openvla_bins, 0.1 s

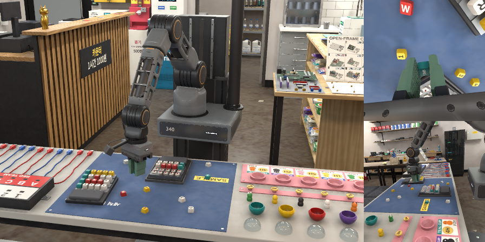R -148 162 1384, -1 95 31, -73 -22 65, 17. Base. Camera 651, 0 -95 -31

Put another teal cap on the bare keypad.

144 126 136 128 155 137 36 128 128 128
